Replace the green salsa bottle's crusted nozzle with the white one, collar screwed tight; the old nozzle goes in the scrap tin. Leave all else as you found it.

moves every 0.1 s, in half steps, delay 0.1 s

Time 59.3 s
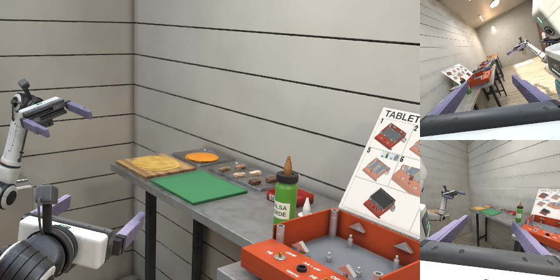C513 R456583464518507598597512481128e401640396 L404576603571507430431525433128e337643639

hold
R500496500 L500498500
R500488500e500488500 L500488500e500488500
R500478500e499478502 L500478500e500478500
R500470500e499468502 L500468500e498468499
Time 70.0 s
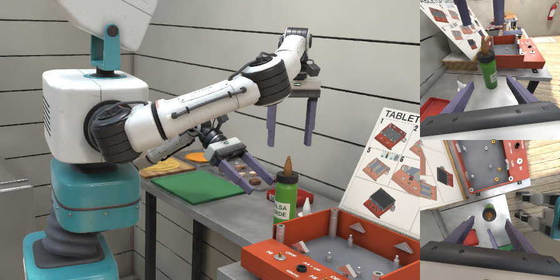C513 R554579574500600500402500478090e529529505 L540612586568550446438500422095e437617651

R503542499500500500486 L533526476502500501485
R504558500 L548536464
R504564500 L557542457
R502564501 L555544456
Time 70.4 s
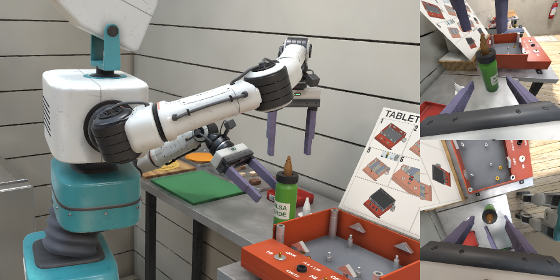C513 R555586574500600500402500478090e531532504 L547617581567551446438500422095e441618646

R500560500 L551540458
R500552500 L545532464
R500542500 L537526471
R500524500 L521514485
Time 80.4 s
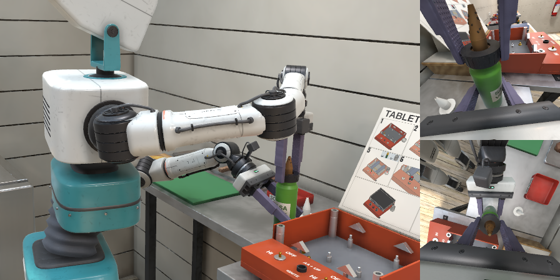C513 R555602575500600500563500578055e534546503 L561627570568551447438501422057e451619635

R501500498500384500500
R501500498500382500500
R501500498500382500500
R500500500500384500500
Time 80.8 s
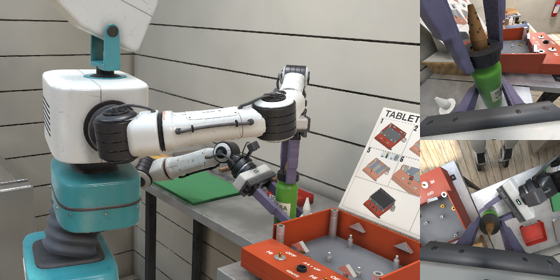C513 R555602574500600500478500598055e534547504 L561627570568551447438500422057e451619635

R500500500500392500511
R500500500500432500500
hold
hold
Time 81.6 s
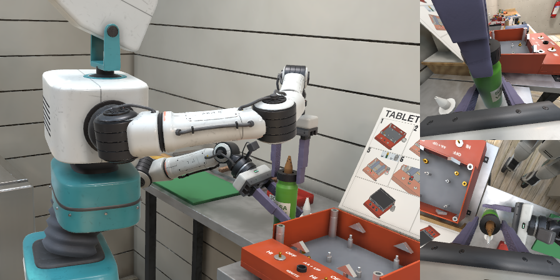C513 R555602574500600500426500567066e534547504 L561627570568550446438500422057e451619635

R502500501500594500500
R502500501500614500500
R500500500500616500500
R500500500500616500500
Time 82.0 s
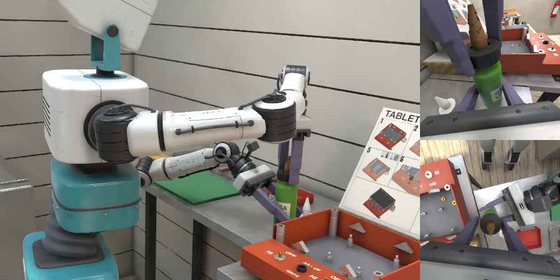C513 R555602574500600500486500599066e534547504 L561627570568551446438500422057e451619635

R500500500500616500500e499492497
R500500500500616500500
R500500500500618500500
R500500500500618500500
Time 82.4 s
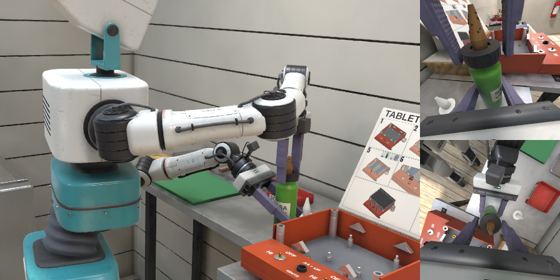C513 R555602574500600500568501573066e534546504 L561627570568551446438500422057e451618635

R500500500501608498484
R500500500501566498500
R500500500500522500500
hold
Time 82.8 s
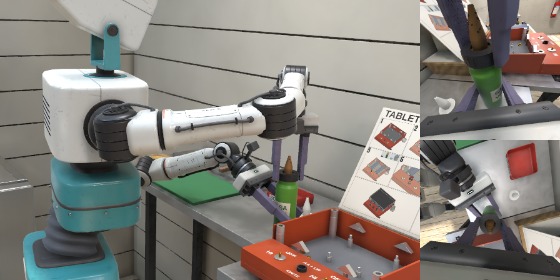C513 R555602574500600500598500519056e534545503 L561627570568551446438500422057e451618635

R500500500500492500500
R498500499500450500494
R498498499500406500500
R498498499500388500500
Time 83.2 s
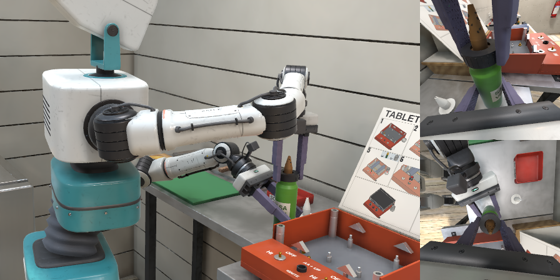C513 R555602574500600500590500544056e534546503 L561627570568550446438500422057e450618635

R500500500499384502500
R500500500499382502500
R498500499500382500500
R498500499500384500500
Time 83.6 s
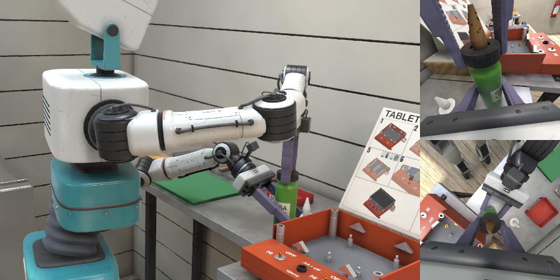C513 R555602575500600501523500597056e534547503 L561627570568550446438500422057e450619635

R498498499498384499500
R500498500498382499500
R498498499500390500500
R499494497500432500500
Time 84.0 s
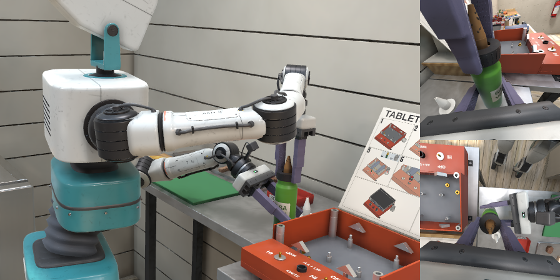C513 R555601575500600500439500579056e534548504 L561627570568550447438501422057e450619635

R499492497
R500492500
hold
hold
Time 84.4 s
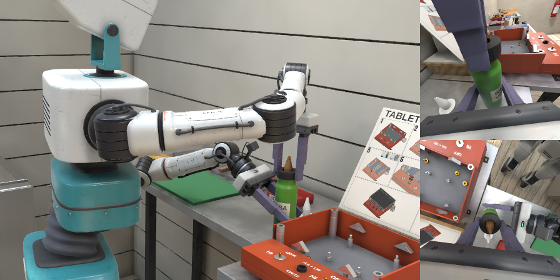C513 R555600575500600500425500566056e534547504 L561627570568551447438501422057e450618635

hold
R498476499
R498450499 L500500500499500502519
R501428498
R505424491e488444504
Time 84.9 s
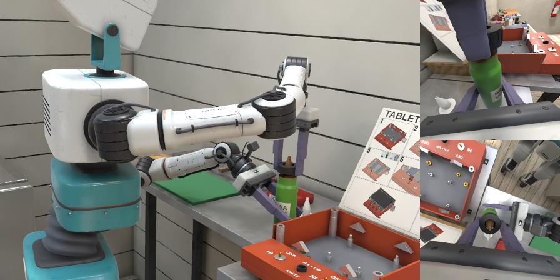C513 R555595574500600500425500566056e534545504 L561627570568551447438500422057e451618635

R522446460e491450473
R541474424500504500500e498480445
R552494407500524500500e501500433
R551500409500550500500e499502436 L500498500
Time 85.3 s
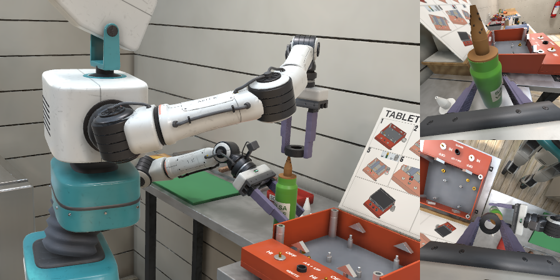C513 R560583566500600500426500567056e532536499 L561627570567551446438500422076e451618635

R539500425498574499500 L498484503502500501500
R528500447498588499500 L495466504504500505500
R515500472498594499500 L494450506506500509500
R505500491500598500500 L493440508508500510500
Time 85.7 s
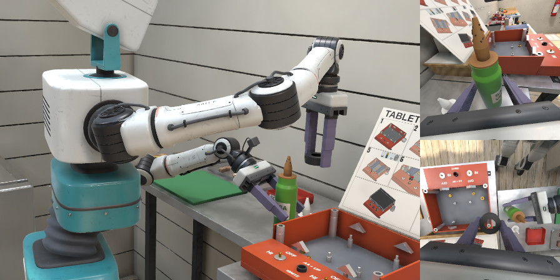C513 R569583549500600500469500595056e532537487 L560624570567553447438500422076e453617636

R500500500500598500500 L491434506508500510500
R499500502500594500500 L491430506508500510500e545460499
R499500502500580500500 L491430506507500511500
R500500500500560500500 L491436506507500511500
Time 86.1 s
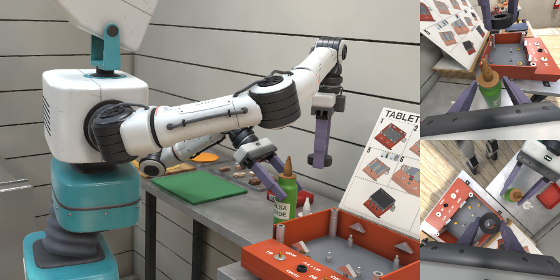C513 R569583548500600500541500591056e531536486 L559609572563560451438500422076e462609637

R502500501502534501500 L492448505506500509500
L495460504506500506500
R500500500500502500500 L498478503
hold
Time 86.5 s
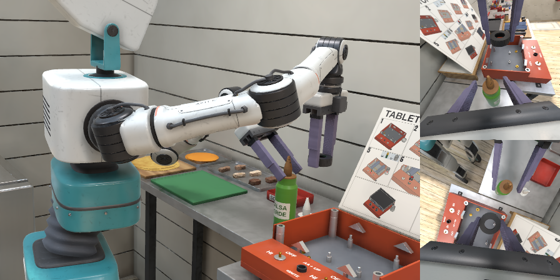C513 R570583548500600500566500575056e531536486 L557597573558567454438500422076e470600637

hold
L500500500500500500460
L500500500500500500460
L500500500500500500460
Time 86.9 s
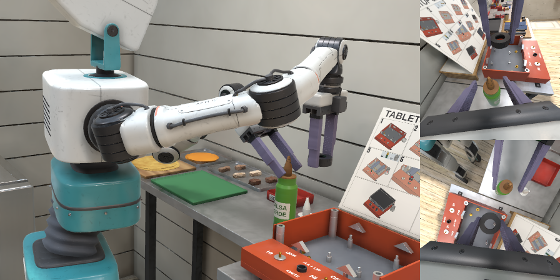C513 R569583548500600500566500575056e531536486 L557596573558567454438500422076e470599637

hold
L500500500500500500463
hold
hold
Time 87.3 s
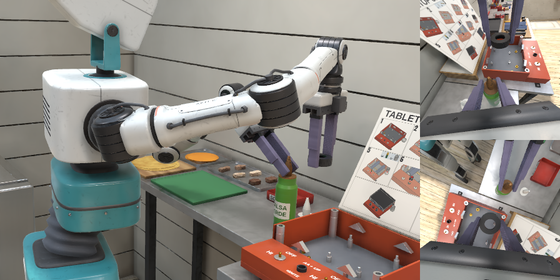C513 R569583548500600500566500575056e531536486 L557596573558567454438500422034e470599637

hold
L500496500
L501476503
L503458511500500500496
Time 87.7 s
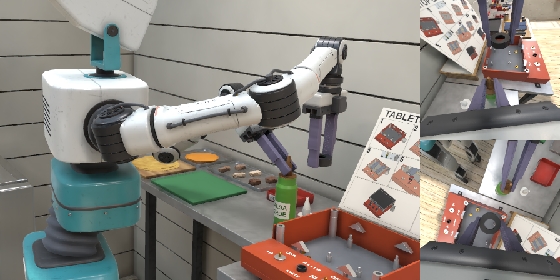C513 R569583548500600500566500575056e531536487 L557595573558567454438500422021e470599637

L511468544
L520488582500498500500e490490531
L524500603500496500500e482496538
L523506608e481494540
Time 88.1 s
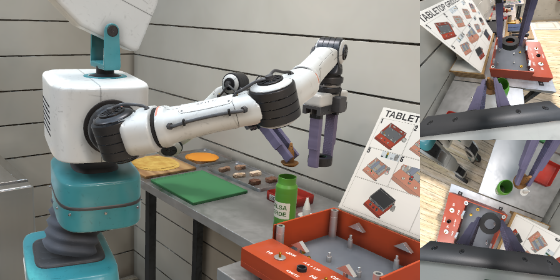C513 R569583548500600500566500575056e531536486 L560590586558567454439500421021e471595641

L525508609500496500500e482492538
L526514607
L524526603
L522540598501496498500
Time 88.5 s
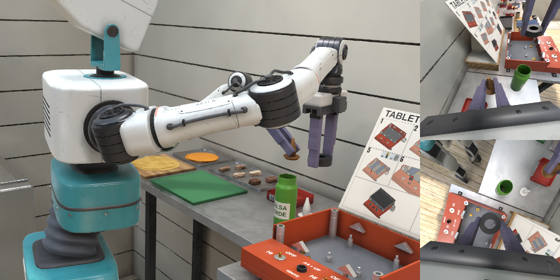C513 R569583548500600500566500575056e531536486 L565593610559567455440500420021e467593650

L519564584
L515582568
L512590554e479528499
L509592543e484528492
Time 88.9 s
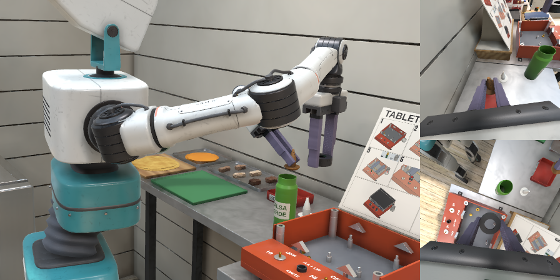C513 R569583548500600500566500575056e531536487 L569608627560567456441500419021e462595654

L507578530
L505556522
L502530513
hold
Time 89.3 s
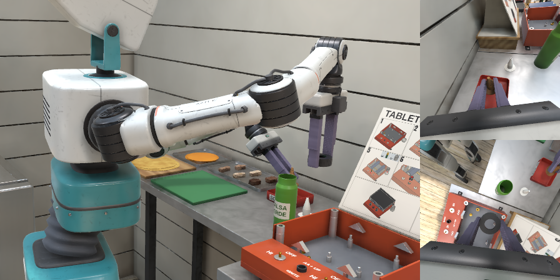C513 R569583548500600500566500575056e531536487 L570623634560567457441500419021e459600653

L500500500
hold
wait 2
L500520500
L500540500
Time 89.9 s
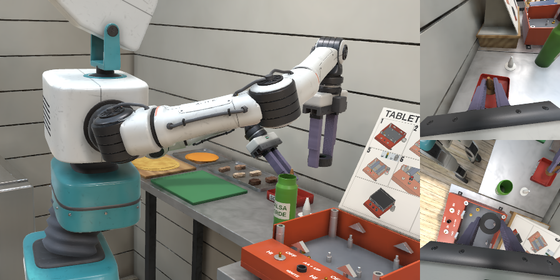C513 R569583548500600500566500575056e531536486 L570623634560567457442500419021e458600653

L500548500
L500542500500500500531
L500526500
L500510500
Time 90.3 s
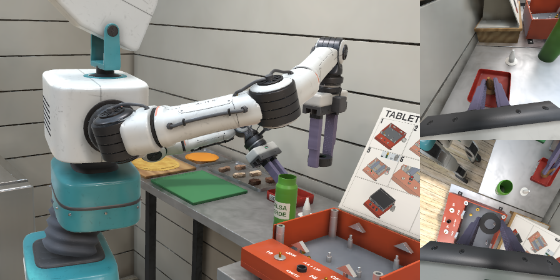C513 R569583548500600500566500575056e531536486 L570632634560567457441500419021e457603652

L500500500
hold
hold
hold
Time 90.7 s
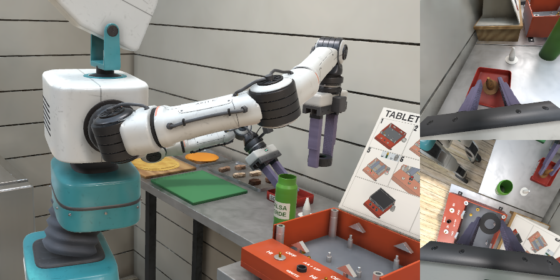C513 R569583548500600500566500575056e531536486 L570634634560567457441500419052e457603651

hold
L500474500
L501446498
L504424486
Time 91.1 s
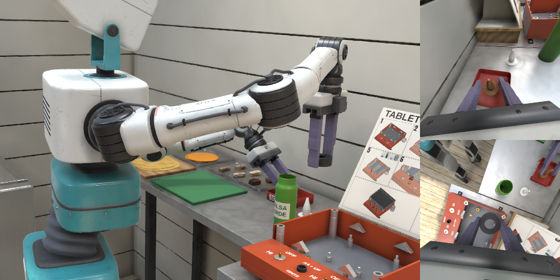C513 R569583548500600500566500575056e531536486 L570629634560567457441500419052e457602652

L506420466500498500500e521482496
L513448433500496500500e525496478
L520484405500494500500e525508463
L523506392e523514455
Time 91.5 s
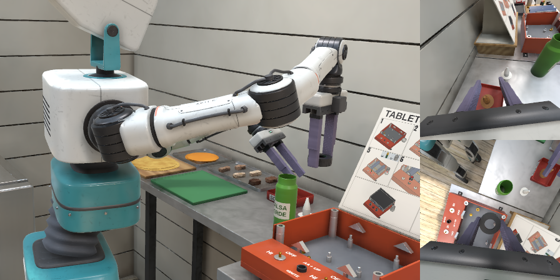C513 R569583548500600500566500575056e531536487 L573616623561567458443500418052e461599651

L520516398500498500500e522514452
L518518417500498500500
L511516439
L505512468
